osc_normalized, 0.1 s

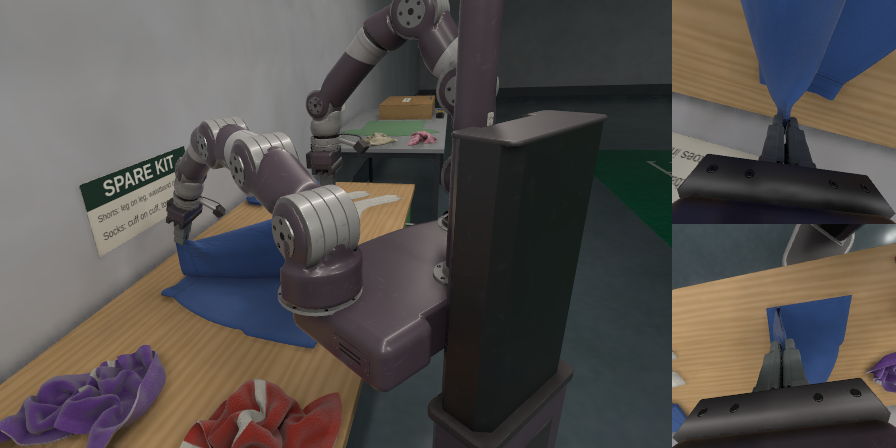R 377 -68 1069, 0 0 -100, -61 79 0, 7. L 713 197 941, 42 13 -90, -57 81 -15, 8. Base. Camera -408 509 1401, 74 -56 -38, -62 -78 -5

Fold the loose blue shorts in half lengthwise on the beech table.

[0.023, -0.033, 0.000, 0.000, 0.000, 0.000, 0.84, 0.025, -0.027, -0.001, 0.000, 0.000, 0.000, 0.91, -0.022, 0.030, -0.002]
